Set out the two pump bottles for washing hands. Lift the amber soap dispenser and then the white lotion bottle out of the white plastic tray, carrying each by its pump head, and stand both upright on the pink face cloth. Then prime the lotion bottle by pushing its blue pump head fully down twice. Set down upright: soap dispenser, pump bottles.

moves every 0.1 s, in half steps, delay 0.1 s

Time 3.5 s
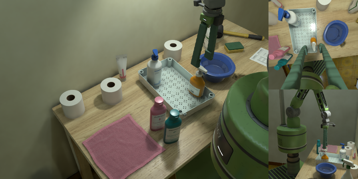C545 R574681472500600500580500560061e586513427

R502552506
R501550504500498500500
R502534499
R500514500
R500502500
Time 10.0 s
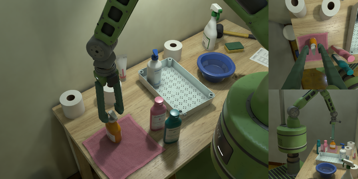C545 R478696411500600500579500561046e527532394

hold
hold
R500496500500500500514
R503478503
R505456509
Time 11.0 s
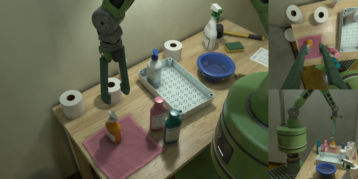C545 R484676421499600500582501557060e539520396

R545454582501518497500
R548458583501520497500
R548462583501520497500
R548466585501520497500
R548466585502520499500
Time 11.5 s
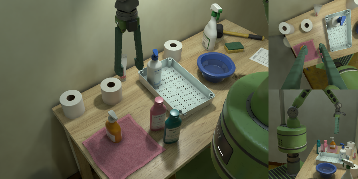C545 R497664444500600499591501541060e552514404

R549470587502522499500
R550476589501520497500
R550484589501518497500
R550490589502518499500
R551500588502516499500
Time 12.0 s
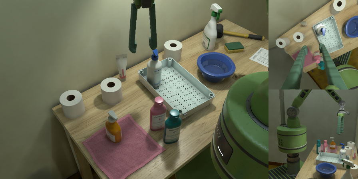C545 R510657469499600499597501523060e561514413

R551512588503514497500
R546532579503510497500
R539548569502506499500
R524550545
R512544521
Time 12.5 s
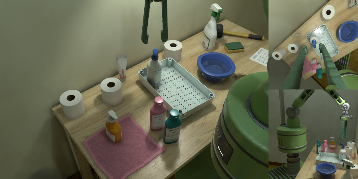C545 R523665490500600499599500513060e564521427

R504526505
hold
hold
hold
hold
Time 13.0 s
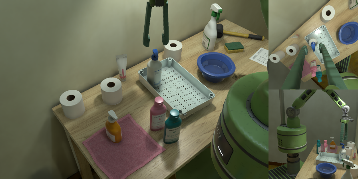C545 R524669492500600500599500513060e563524430

R500500500
R500514500
R500540500
R501558502500498500475
R501556502
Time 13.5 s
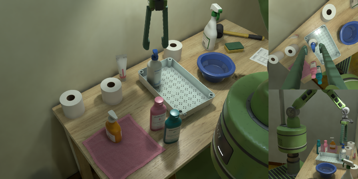C545 R524675492500600500599500513060e562526432

R500538500
R500516500
hold
hold
R500500500500500500460
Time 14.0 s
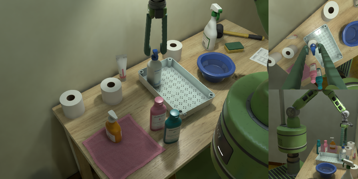C545 R524682492500600500599500514045e560530435

R500500500500500500460
hold
hold
hold
hold
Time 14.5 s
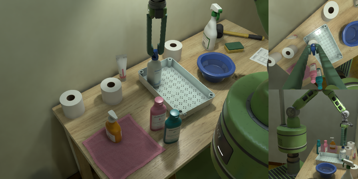C545 R524682492500600500599500514021e560530435

hold
hold
hold
hold
R499478498
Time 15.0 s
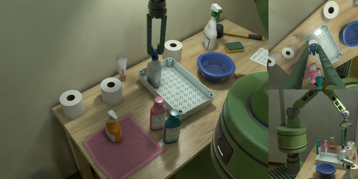C545 R524682492500600500599500514020e560530435

R499452496
R497422492
R494404483
R491398469
R489402455
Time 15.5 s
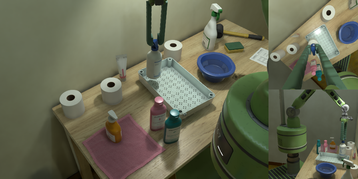C545 R523664489500600500599500514020e564522428

R484414440
R479424427
R479436414
R478444410
R478454406
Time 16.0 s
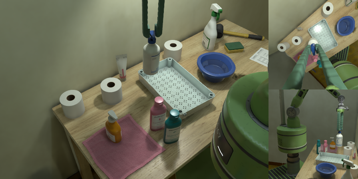C545 R518643470500600501599500514020e569509410

R477462402
R476468398
R476472398
R476478398
R477484396
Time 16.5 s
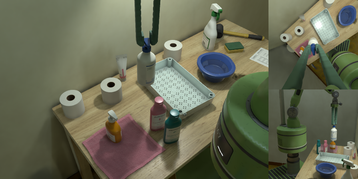C545 R511634442500600501599500514020e575501392

R476492394
R475500397
R473510397
R472520400
R472534406
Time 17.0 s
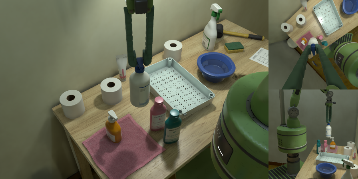C545 R504635413500600501599500514020e578498381

R472550412
R473570427
R474584441
R477594457
R479598471
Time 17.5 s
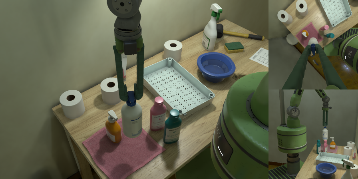C545 R497653392500600501599500514020e566501377

R483602481
R483598489
R488580496
R494556500
R498526501
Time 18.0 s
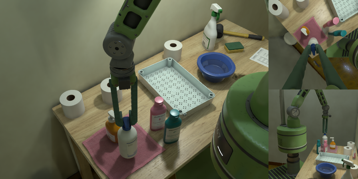C545 R493678388500600500599500514020e545513379

hold
hold
R501498502
hold
R500498500
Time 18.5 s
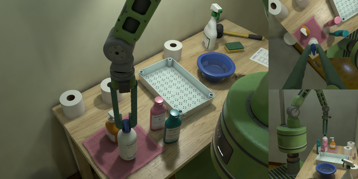C545 R493680388500600500599500514020e542515380

R500504500
R500518500
R500524500
R500520500
R500512500500500500518
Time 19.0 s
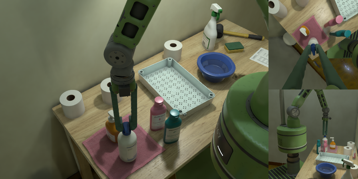C545 R493685388500600500599500514020e539517380

hold
R502502499
hold
R500502500
hold
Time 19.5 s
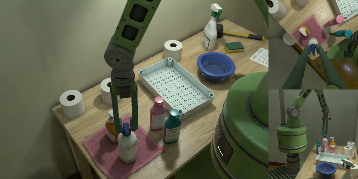C545 R493686388500600500599500514032e538518381

hold
hold
hold
hold
R500482500
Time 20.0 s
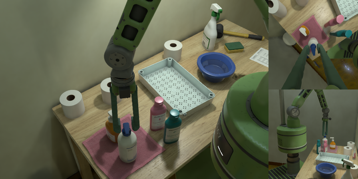C545 R493686388500600500599500514038e538518381

R501464502500500500476
R503468501
R500484500
hold
R500498500
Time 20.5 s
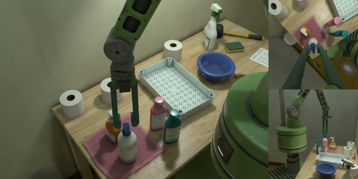C545 R493680389500600500599500514031e542515380

hold
R500500500500500500481
hold
hold
hold
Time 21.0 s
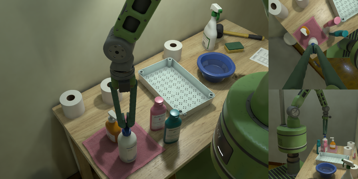C545 R493680389500600500599500514000e542515380

R500502500
R500512500
R500522500
R500530500
R500534500
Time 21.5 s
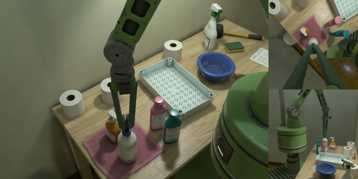C545 R493683389500600500599500514000e541516380

R500536500
R502536499
R504536499
hold
hold
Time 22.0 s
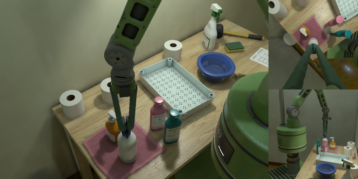C545 R492685389500600500599500514000e538518381

hold
R502516499
R502500499
R502482499
R504474499
